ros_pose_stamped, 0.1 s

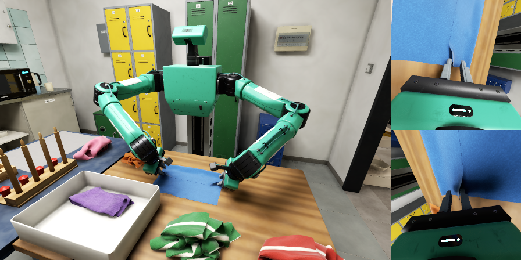R 542 -5 25, -55 6 -83, 84 0 -55, 22. L 546 268 25, -48 -44 -76, -84 0 54, 22. Base. Camera 1189 341 516, -89 -26 -38, -28 96 0
right_pose: {position: {x: 0.5416, y: -0.0051, z: 0.0253}, orientation: {x: -0.682, y: -0.672, z: 0.183, w: 0.222}}
right_gripper: {position: 0.0217}
left_pose: {position: {x: 0.5462, y: 0.2681, z: 0.0254}, orientation: {x: 0.708, y: -0.616, z: -0.042, w: 0.345}}
left_gripper: {position: 0.0216}
base: {forward: 0.0000, left: 0.0000, turn_left: 0.000}

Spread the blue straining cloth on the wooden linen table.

right_pose: {position: {x: 0.5450, y: -0.0043, z: 0.0275}, orientation: {x: -0.682, y: -0.672, z: 0.183, w: 0.222}}
left_pose: {position: {x: 0.5497, y: 0.2676, z: 0.0282}, orientation: {x: 0.708, y: -0.615, z: -0.042, w: 0.344}}
